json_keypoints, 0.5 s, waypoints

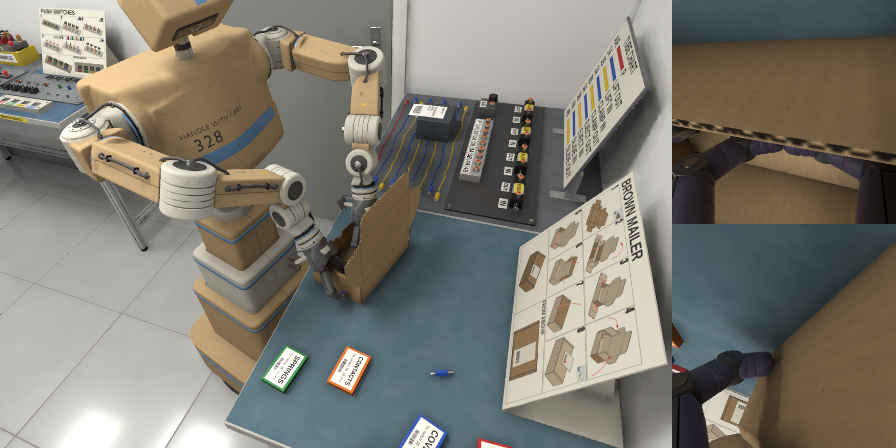R 521 -104 861, 63 -3 -78, -34 89 -31, 15, tips 0 -15 129, 0 17 129. L 492 27 856, 27 -34 -90, 10 94 -33, 0, tips 0 7 127, 0 -6 130. Base. Camera 895 -563 1643, -47 55 -69, 81 59 -8
{"right": {"points": [445.8, -100.2, 954.5, 527.1, -119.2, 866.6, 515.2, -88.2, 855.8], "thumb": [0.0, -14.9, 129.5], "index": [0.0, 16.6, 129.1]}, "left": {"points": [459.2, 68.0, 963.7, 493.1, 36.4, 852.5, 491.1, 17.6, 859.0], "thumb": [0.0, 7.1, 126.8], "index": [0.0, -6.1, 129.8]}, "base": [0.0, 0.0, 0.000]}

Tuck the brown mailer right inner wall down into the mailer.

{"right": {"points": [438.6, -101.0, 947.4, 525.3, -113.9, 864.8, 518.8, -96.0, 857.7], "thumb": [0.0, 0.7, 118.7], "index": [0.0, -10.5, 111.7]}, "left": {"points": [457.3, 69.4, 957.8, 490.5, 37.4, 846.6, 488.5, 18.6, 853.2], "thumb": [0.0, 8.5, 128.9], "index": [0.0, -4.7, 129.1]}, "base": [-0.1, -0.1, 0.000]}
